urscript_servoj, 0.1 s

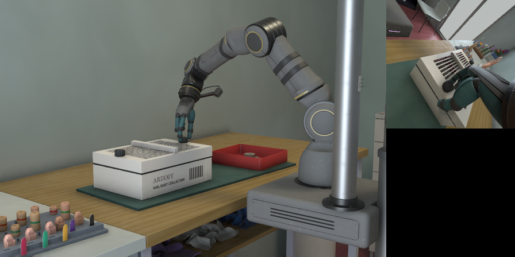R joints -19 32 -33 87 50 87 -127, 470 62 122, 0 0 -100, -22 98 0, 29, tips 12 12 104, 13 70 106, 6 37 62. Torso joints 458. Base. Camera -517 1225 385, 63 -76 -15, -77 -63 -1
servoj([-0.3364, 0.5574, -0.5694, 1.5217, 0.8697, 1.5233, -2.2160])
rq_move(164)
set_thumb([0.012, 0.012, 0.104])
set_index([0.013, 0.070, 0.106])
set_middle([0.006, 0.037, 0.062])
set_torso([0.458])
set_base([0.000, 0.000, 0.0000])

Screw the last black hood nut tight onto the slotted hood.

servoj([-0.3296, 0.5667, -0.5682, 1.5084, 0.8729, 1.5260, -2.2149])
rq_move(175)
set_index([0.012, 0.063, 0.105])
set_middle([0.005, 0.037, 0.062])
